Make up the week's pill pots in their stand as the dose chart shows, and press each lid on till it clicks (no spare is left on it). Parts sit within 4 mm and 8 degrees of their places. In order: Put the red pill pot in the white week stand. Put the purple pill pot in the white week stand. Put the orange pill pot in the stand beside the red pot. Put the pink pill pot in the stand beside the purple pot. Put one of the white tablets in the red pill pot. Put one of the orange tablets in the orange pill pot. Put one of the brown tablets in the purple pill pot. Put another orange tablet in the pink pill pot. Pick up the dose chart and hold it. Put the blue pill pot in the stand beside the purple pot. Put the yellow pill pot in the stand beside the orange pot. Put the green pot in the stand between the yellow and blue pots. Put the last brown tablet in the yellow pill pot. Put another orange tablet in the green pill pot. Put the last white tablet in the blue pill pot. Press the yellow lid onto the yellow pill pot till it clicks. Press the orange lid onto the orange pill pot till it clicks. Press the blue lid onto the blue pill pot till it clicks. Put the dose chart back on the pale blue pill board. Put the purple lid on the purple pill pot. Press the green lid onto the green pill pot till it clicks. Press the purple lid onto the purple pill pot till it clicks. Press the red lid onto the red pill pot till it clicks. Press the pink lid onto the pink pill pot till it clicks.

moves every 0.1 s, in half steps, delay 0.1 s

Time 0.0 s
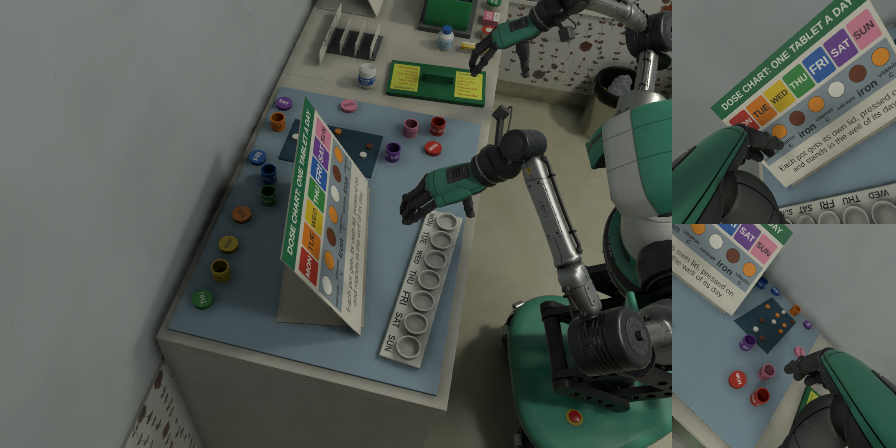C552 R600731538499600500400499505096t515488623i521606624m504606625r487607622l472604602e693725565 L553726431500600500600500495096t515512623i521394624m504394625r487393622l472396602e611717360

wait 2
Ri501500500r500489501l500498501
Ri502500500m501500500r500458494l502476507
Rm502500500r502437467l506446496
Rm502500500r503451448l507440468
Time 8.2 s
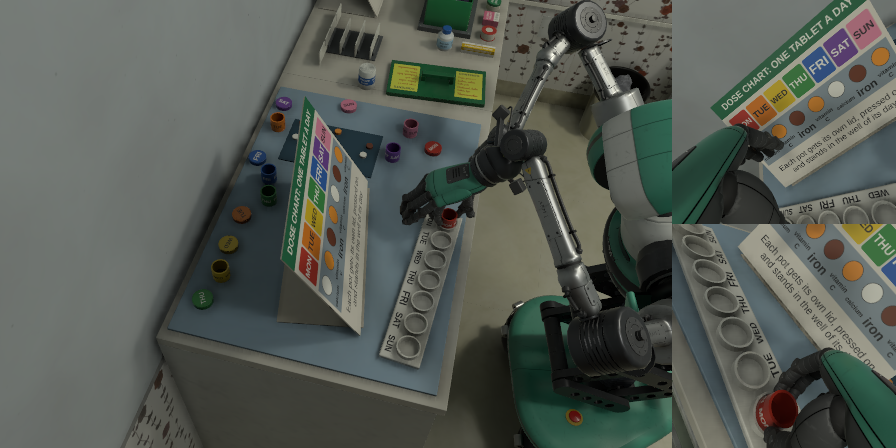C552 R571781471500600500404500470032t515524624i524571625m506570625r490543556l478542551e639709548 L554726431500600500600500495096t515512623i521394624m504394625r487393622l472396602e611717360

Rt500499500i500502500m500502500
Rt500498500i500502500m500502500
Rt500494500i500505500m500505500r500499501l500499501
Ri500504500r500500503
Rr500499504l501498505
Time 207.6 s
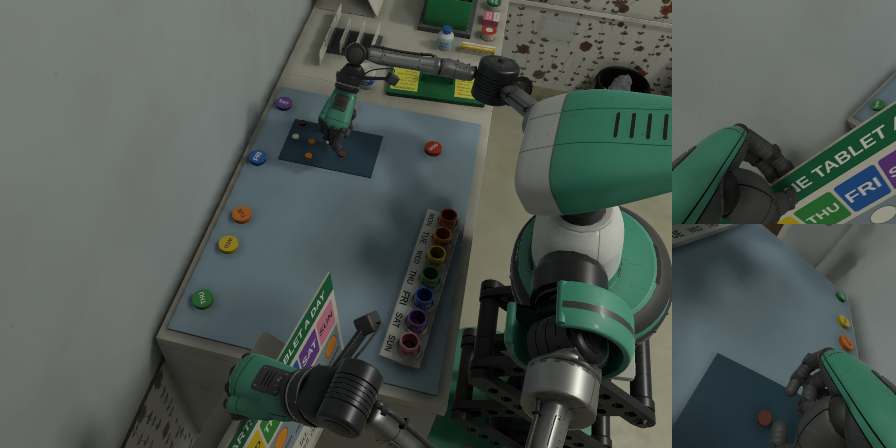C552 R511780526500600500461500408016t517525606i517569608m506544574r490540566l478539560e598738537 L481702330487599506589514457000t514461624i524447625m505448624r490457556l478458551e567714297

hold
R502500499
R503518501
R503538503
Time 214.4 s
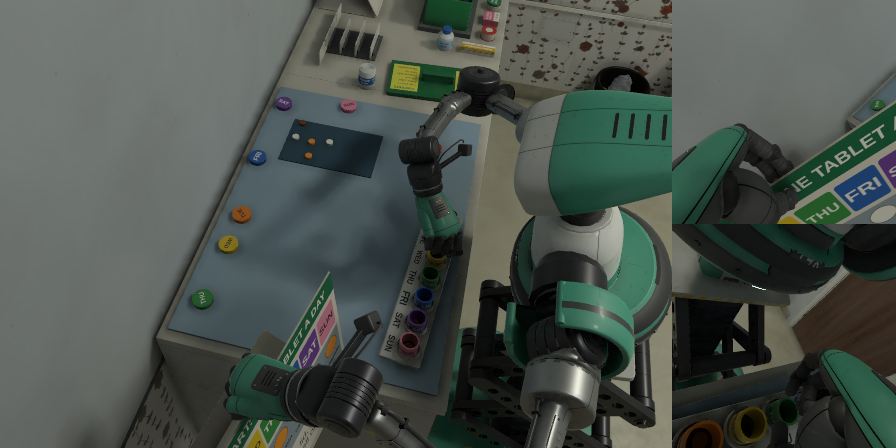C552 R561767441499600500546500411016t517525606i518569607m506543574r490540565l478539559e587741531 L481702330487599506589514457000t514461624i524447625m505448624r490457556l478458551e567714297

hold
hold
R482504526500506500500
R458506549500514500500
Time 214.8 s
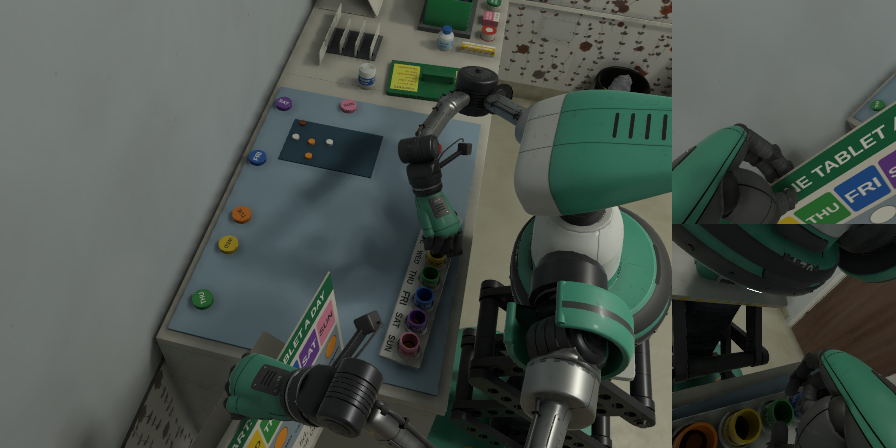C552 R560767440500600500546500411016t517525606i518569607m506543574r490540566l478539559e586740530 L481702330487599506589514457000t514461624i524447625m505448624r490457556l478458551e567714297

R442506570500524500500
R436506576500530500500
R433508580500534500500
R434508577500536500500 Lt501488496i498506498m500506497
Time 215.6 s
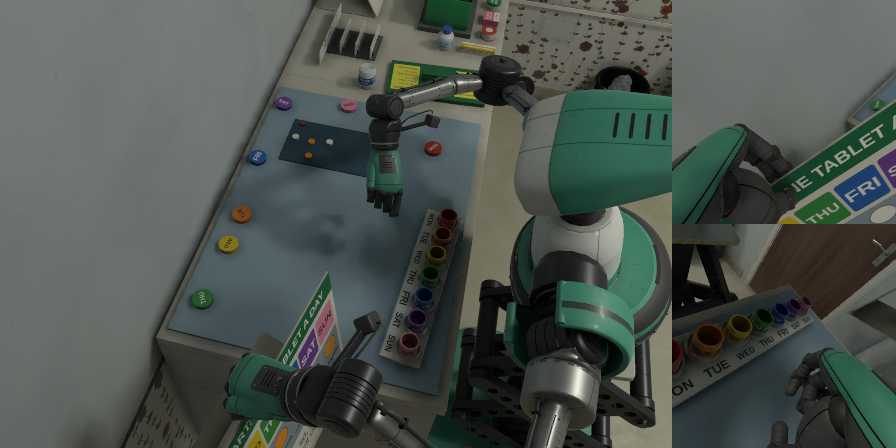C552 R534770471500600500502500400016t517525606i518569607m506543574r490540566l478539559e599738538 L481702330487599506589515457000t514461624i523447625m505447624r490457556l478458551e567714297

R447506564503538501500
R447506564503536501500
R446506562500536500500
R446506562500538500500
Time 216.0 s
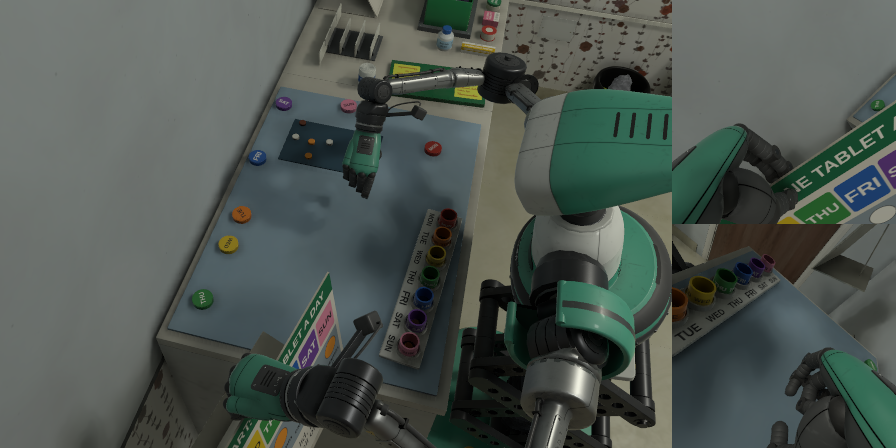C552 R523771485500600500475500403016t517525606i518569607m506543574r490540566l478539559e602737539 L481702330487599506589514457000t514461624i523447625m505447624r490457556l478458551e567714297

R447506564501538502500
R445504565501538502500
R444506567501536502500e489494498
R440506569503536501500e483492495
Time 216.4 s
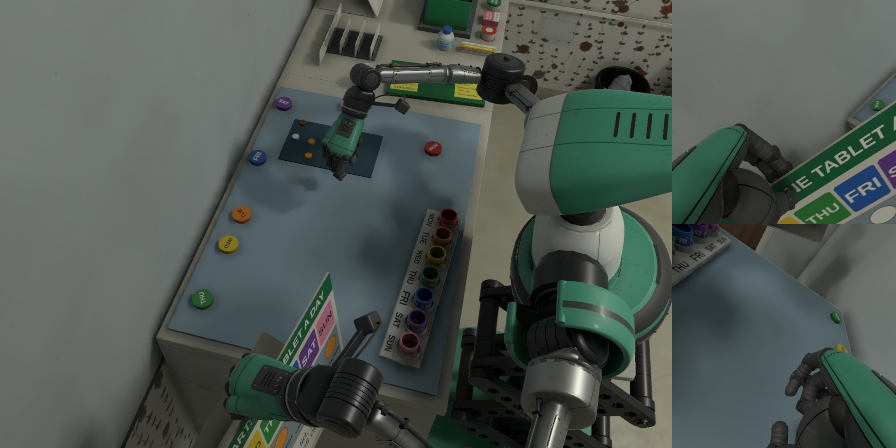C552 R511772499500600499449499414016t517525606i518569607m506543574r490540566l478539559e601737538 L481702330487599506589515457000t514461624i523447625m505447624r490457556l478458551e567714297

R438506574503536501500
R434508577501536502500
R438514574501532502500
R444520563503526501500
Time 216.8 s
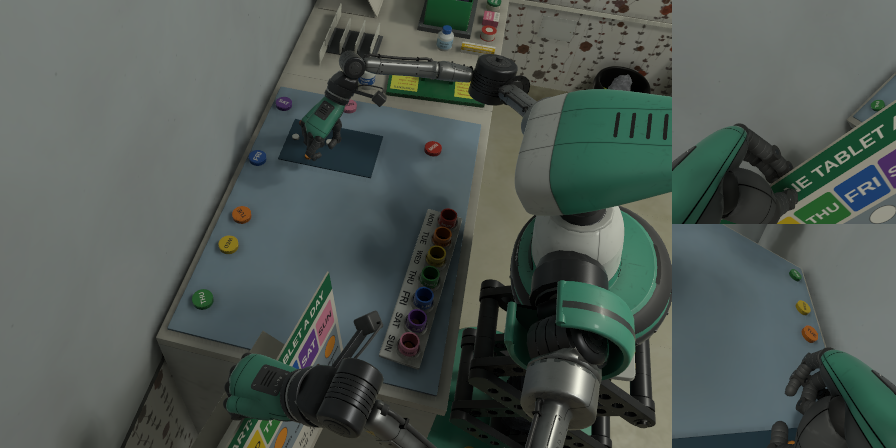C552 R498774514500600499429500430016t517525606i518569607m506543574r490540566l478539559e596737536 L481702330487599506589515457000t514461624i523447625m505447624r490457556l478458551e567714297

R458528547503518501500
R470530534501512502500
R485520518501508502500
hold
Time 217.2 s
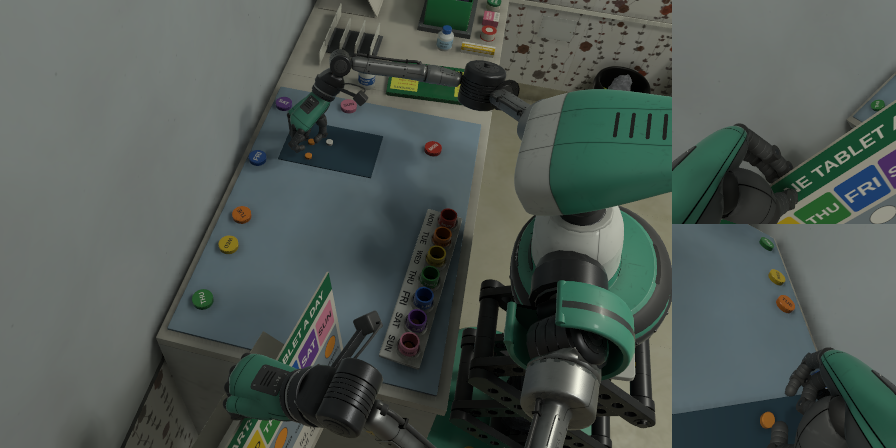C552 R490780524500600499421500439016t517525606i518569607m506543574r490540566l478539559e590738533 L481702330487599506589514457000t514461624i523447625m505447624r490457556l478458551e567714297

R502500499
hold
R500504500
R502520499
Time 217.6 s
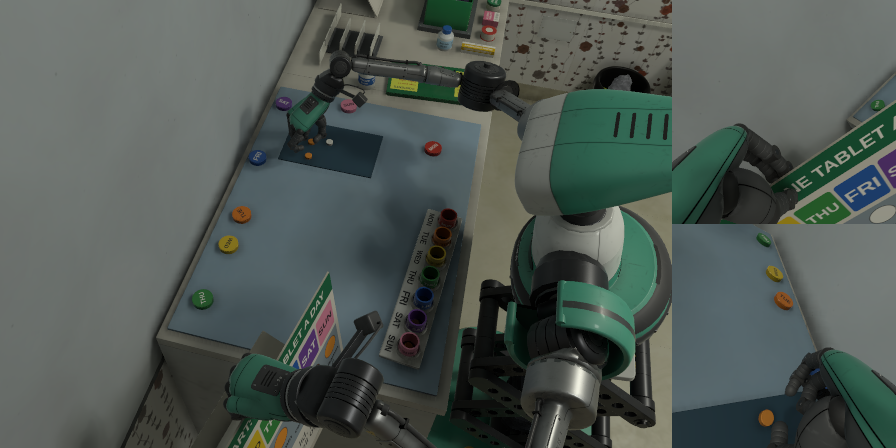C552 R490780524500600500420500440016t517525606i518569607m506543574r490540566l478539559e590739533 L481702330487599506589515457000t514461624i523447625m505447624r490457556l478458551e567714297

R502536499
R503540501502500499500
R502534499t501503500i500497500
R502522499t501505500i500495500
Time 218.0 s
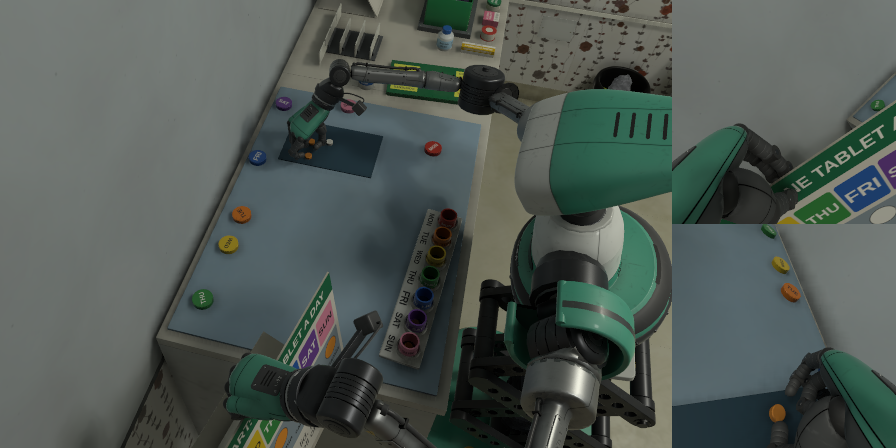C552 R490788524500600501420501440016t517525606i518569607m506543574r490540566l478539559e590741532 L481702330487599506589514457000t514461624i523447625m505447624r490457556l478458551e567714297

R500510500
Rt500503500i500495500
Ri501495500
Rt500502500i501495500
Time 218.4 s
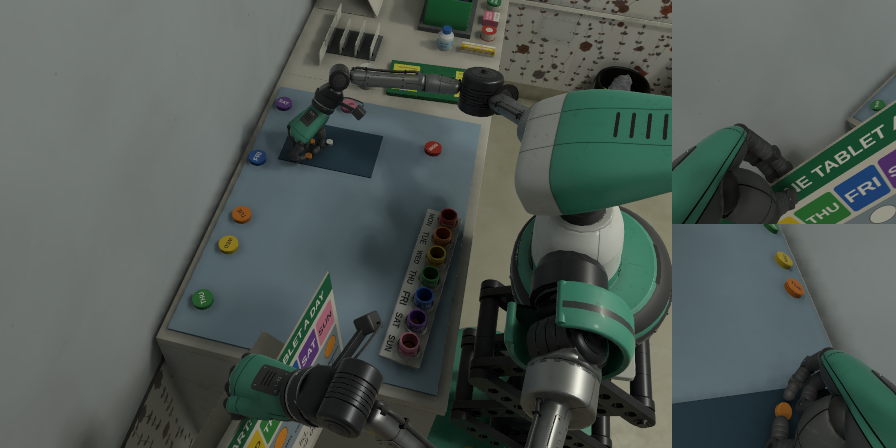C552 R490790524500600501420501440008t518530607i518563608m506543574r490540566l478539559e590742532 L481702330487599506589515457000t514461624i523447625m505447624r490457556l478458551e567714297

Rt500502500i501495500
Rt500503500i500495500
Rt500502498i500497498m500500499r500500499
Rt501506496i501495496m500500497r500500497l501500498
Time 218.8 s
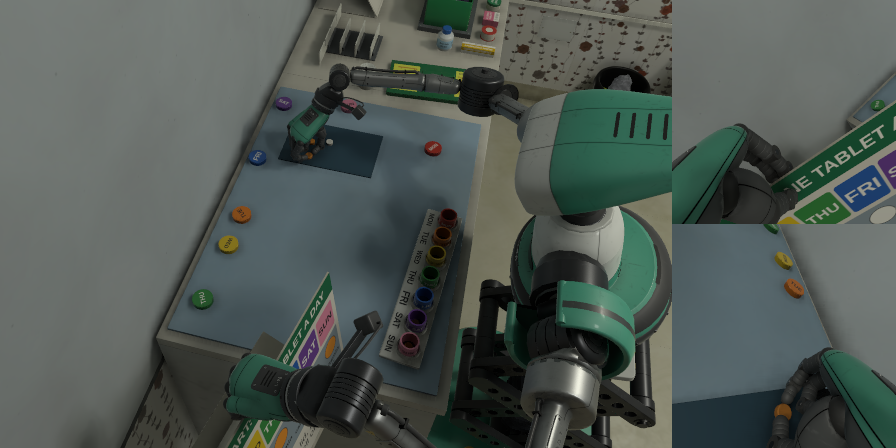C552 R490790524500600501420501440006t517531607i518559609m506543574r490540566l478539559e590742532 L481702330487599506589515457000t514461624i523447625m505447624r490457556l478458551e567714297

Rt501509494i502492494
Rt501508496m500500497r500500497l501500497
Rt500509496i502489495m500500497r500500497
R502494499m500500497r500500497l501500498
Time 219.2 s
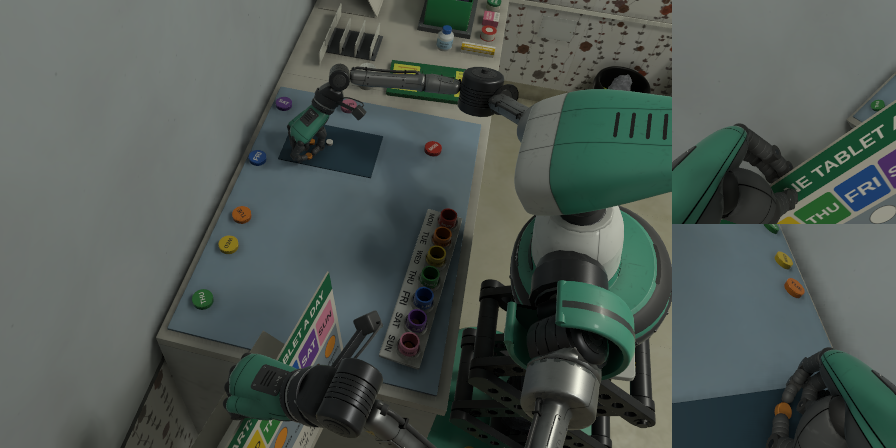C552 R490790524500600501420501440005t518532607i519560608m506544571r490540563l479540557e590742532 L481702330487599506589514457000t514461624i523447625m505447624r490457556l478458551e567714297

R502474499500498500500m500500497r500500497l500500498e499486504
R504450499500496500500e500476506
R513430484500490500500m500500497r500501497l500500498
R525422463498484501500
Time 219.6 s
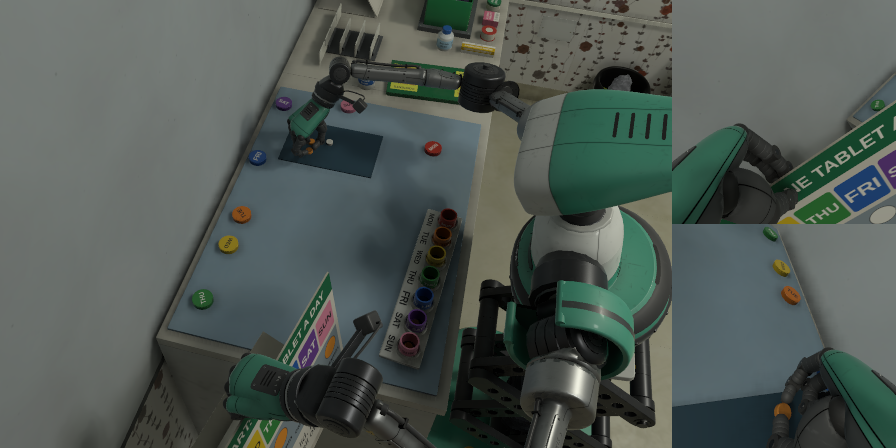C552 R490785524500600501421501439005t518532607i519560609m506544567r490540560l479540554e590739533 L481702330487599506589514457000t514461624i523447625m505447624r490457556l478458551e567714297

R544442439498478501500t501510495m500500497l500501498
R559468421500474500500m500501498r499501498
R565486410499470498500 Lt500489496
R566490408497466499500
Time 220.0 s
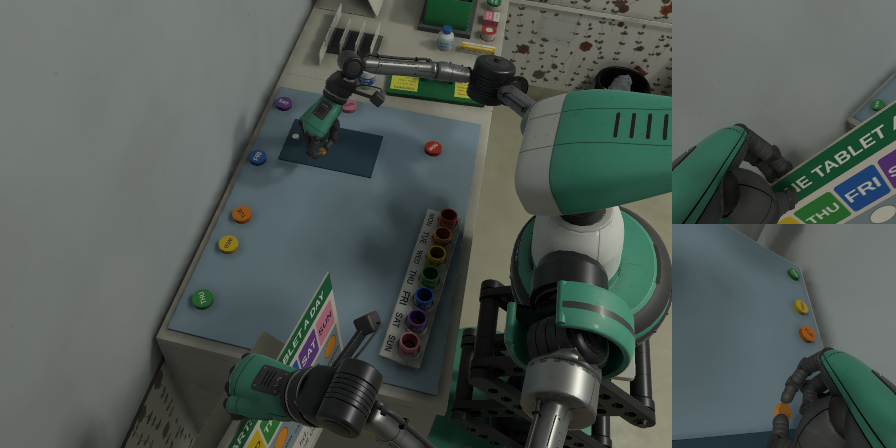C552 R498773512499600501431500428005t518532607i519559609m506544564r490541557l478540552e595737536 L481702330487599506589514457000t514461624i523447625m505447624r490457556l478458551e567714297

R568492407497464499500m500501499r500502499l500501499e521496510
R566492408499462498500
R566492408499460498500
R565492410497460499500
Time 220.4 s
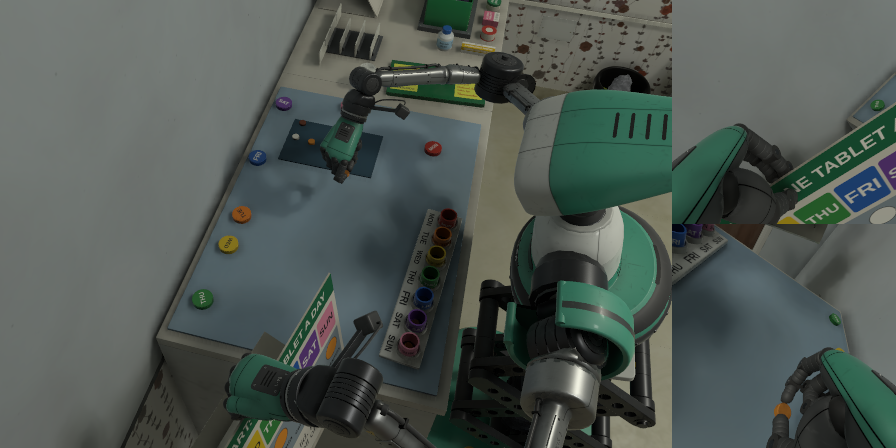C552 R512771493500600501451501413006t518532607i519559609m506545563r490543556l478542551e600736538 L481702330487599506589514457000t514461624i523447625m505447624r490457556l478458551e567714297

R565492410497460499500
R565494410497460499500
R564494408497460499500
R564492408497462499500e475502490
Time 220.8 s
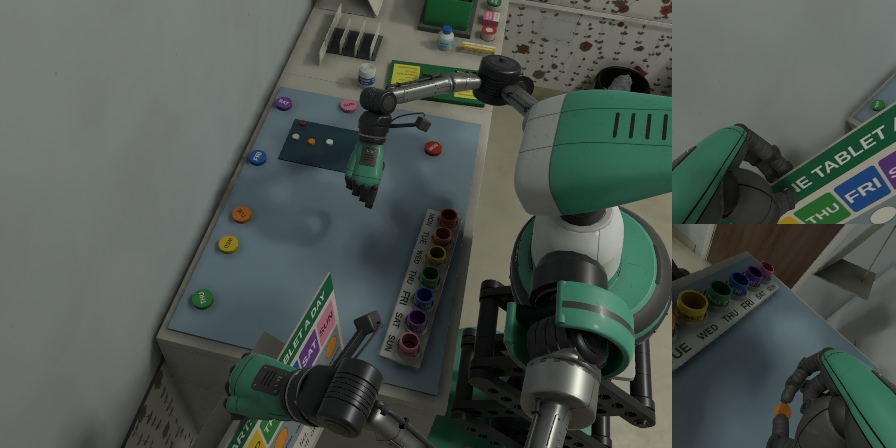C552 R527770472500600500482500402006t518532607i519559609m506545563r490543556l478542551e599738537 L481702330487599506589514457000t514461624i523447625m505447624r490457556l478458551e567714297

R566490408499464498500
R567492410500464500500
R567494410498466501500
R565494410497470499500
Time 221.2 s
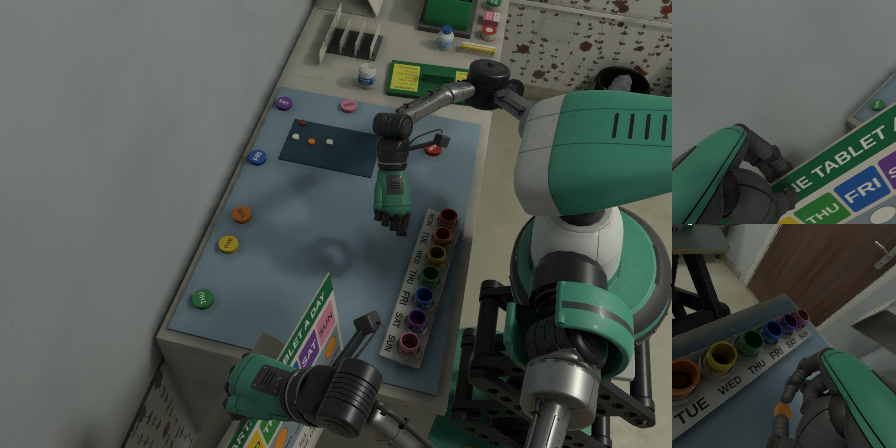C552 R541768452499600500509501400006t518532607i519559609m506545563r490543556l478542551e593739535 L481702330487599506589514457000t514461624i523447625m505447624r490457556l478458551e567714297

R561498416499474498500
R553502423500478500500e457506469
R545508437498484501500e467504474
R537510450497490499500
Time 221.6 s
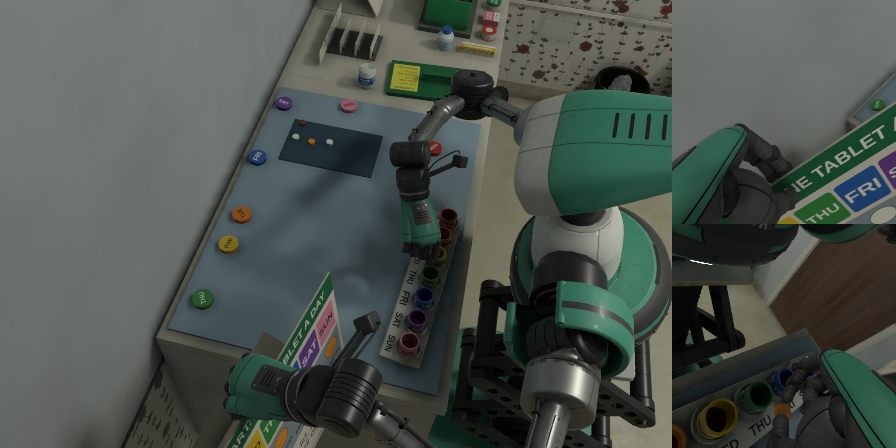C552 R553769435500600500527500404006t518532607i519559609m506545563r490543556l478542551e583741528 L481702330487599506589514457000t514461624i523447625m505447624r490457556l478458551e567714297

R522508473
R507502491500498500500
hold
hold
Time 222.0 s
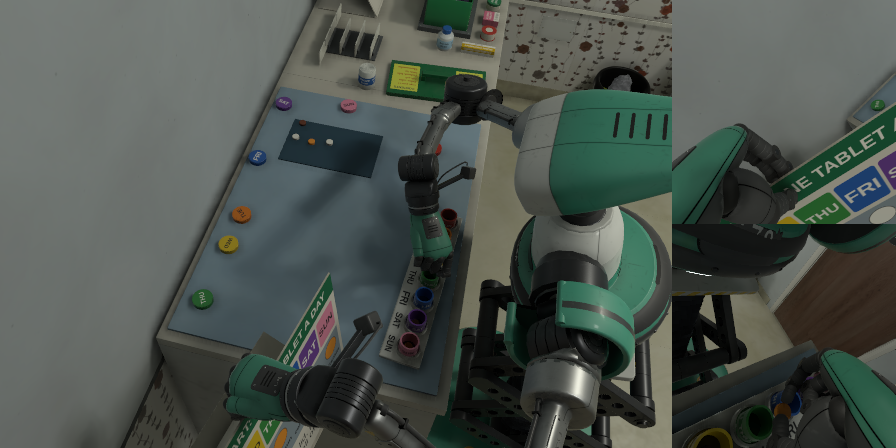C552 R556770430500600500530500405006t518532607i519559609m506545563r490543556l478542551e580742525 L481702330487599506589514457000t514461624i523447625m505447624r490457556l478458551e567714297

R505520507498500501500
R508540510
R505546509
R501536504
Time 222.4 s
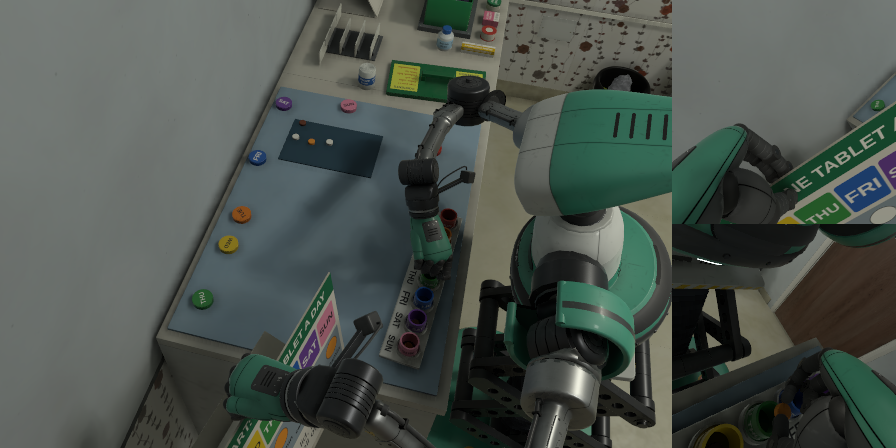C552 R557776431500600500530500405006t518532607i519559609m506545563r490543556l478542551e582744526 L481702330487599506589515457000t514461624i523447625m505447624r490457556l478458551e567714297

R500520500
R500508500t501507496i501492495
R502502499t500503499i500497499
Rt500499500i500501500
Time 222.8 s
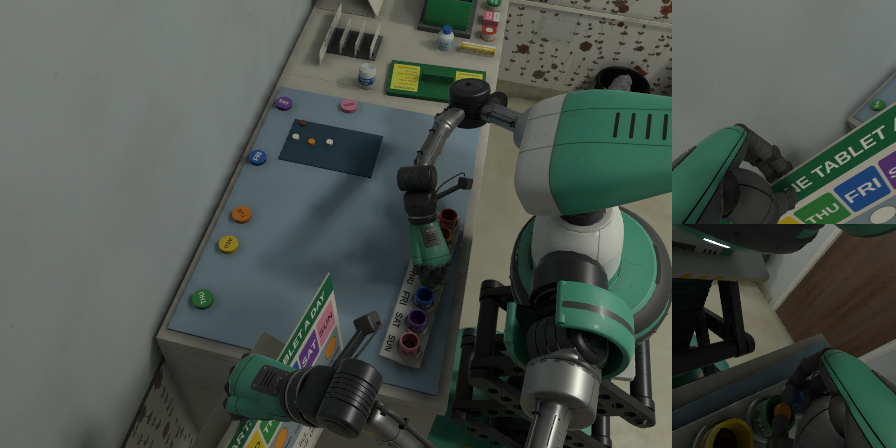C552 R557780431500600500530500405006t518532607i519559609m506545563r490543556l478542551e583746527 L481702330487599506589515457000t514461624i523447625m505447624r490457556l478458551e567714297

Rt500498500
Rt500497500i500503500
Rt499495500i499507500m500499504r500499502l500499501
Rt499495499i498508499m500499506r500498506l500499503
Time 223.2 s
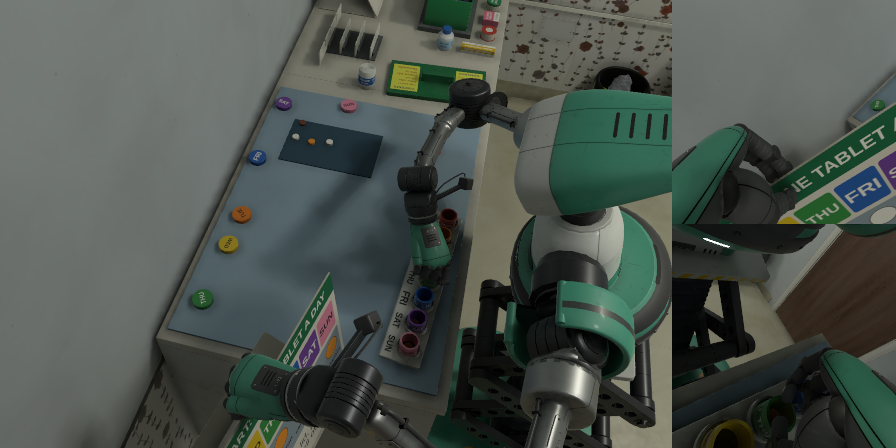C552 R557780431500600500530500405010t518529607i519562609m506545563r490543556l478542551e584746527 L481702330487599506589514457000t514461624i523447625m505447624r490457556l478458551e567714297

Rm500500506r500499504l501497504
Rm500500506r500497504l501499505
Rm500499505r500498504
R500494500m500499504l500500503
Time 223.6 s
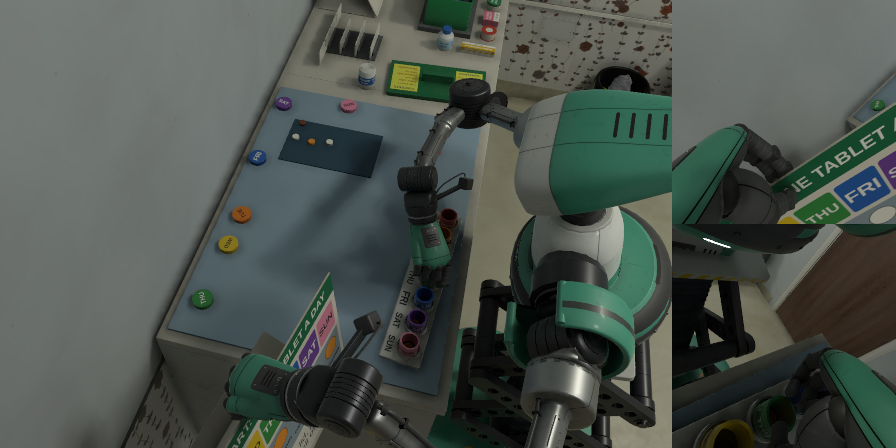C552 R557780431500600500530500405017t517525606i517569608m506544571r490540562l478539556e584746527 L481702330487599506589514457000t514461624i523447625m505447624r490457556l478458551e567714297

R499472498r500500502
R496448495r500500502l500500502
R493438486
R489446481r500501501
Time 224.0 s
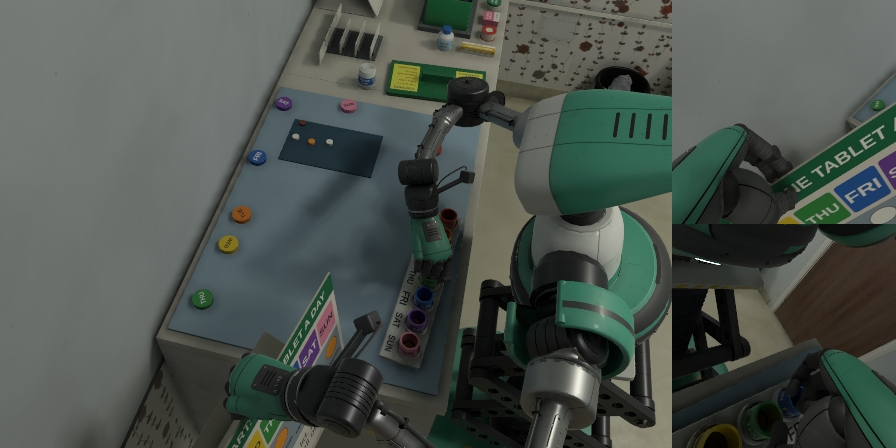C552 R557772430500600499530500405017t517525606i517569608m506543574r490539565l478539559e582744526 L481702330487599506589514457000t514461624i523447625m505447624r490457556l478458551e567714297

R493468486r500501501
R498488494l501500500
hold
hold
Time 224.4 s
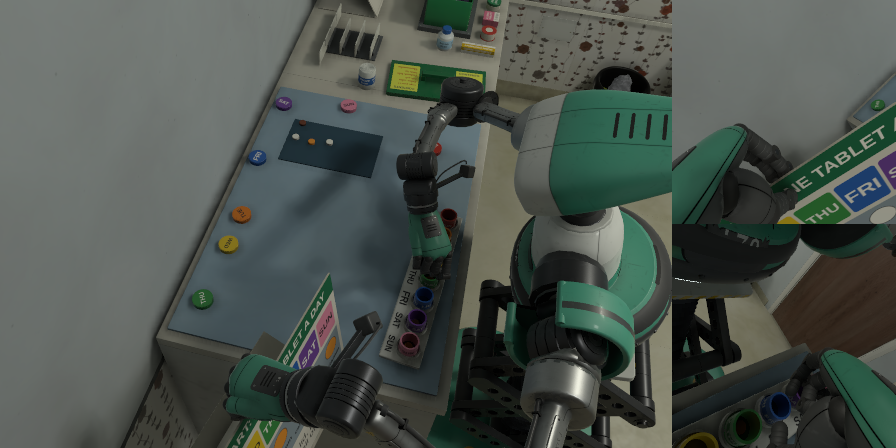C552 R555767427500600500530500405017t517525606i517569608m506543574r490540566l479539559e577742523 L481702330487599506589514457000t514461624i523447625m505447624r490457556l478458551e567714297

R486502531500506500500e520492520
R471504562500514500500
R459506585500522500500
R456506595500528500500 L501494504500500500500
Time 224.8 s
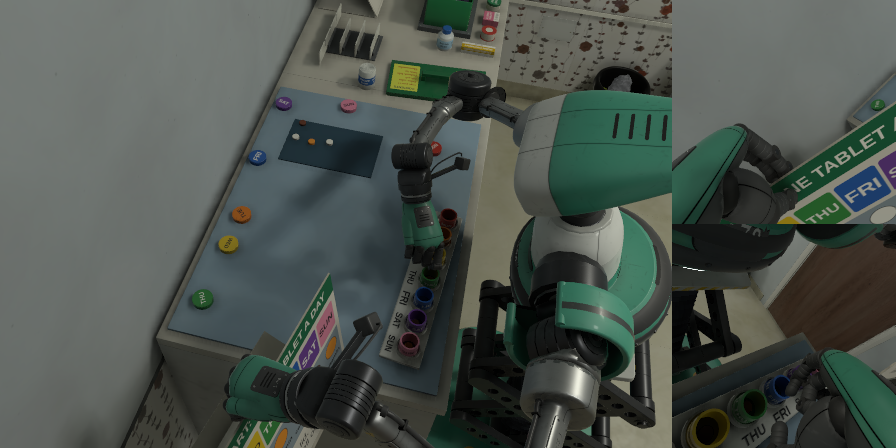C552 R551767436500600499523499403017t517525606i517569608m506543574r490540566l479539559e582741527 L481702330487599506589514457000t514461624i523447625m505447624r490457556l478458551e567714297

R453506600500532500500 L503496501
R453508600502534499500
R455508597502536499500
R453506594502538499500e556480526
